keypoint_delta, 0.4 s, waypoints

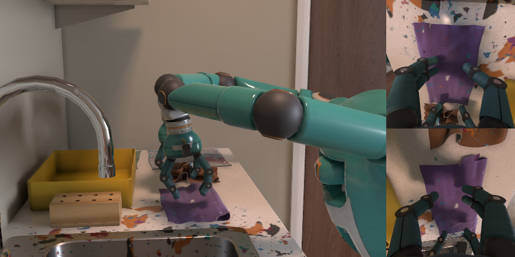R -34 355 1230, 13 99 1, 99 -13 11, 44, tips 0 -32 145, 12 29 146, -12 29 146. L -11 358 1097, 15 99 2, -98 15 -11, 46, tips 0 33 145, 12 -31 146, -12 -31 146. Base. Camera 412, 0 18 98, 100 1 0

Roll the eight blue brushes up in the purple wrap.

R497502496491499500500501501t500499500i500503500m500503500 L497501504488500500500503501t500502501i500497501m500497501 B500500500
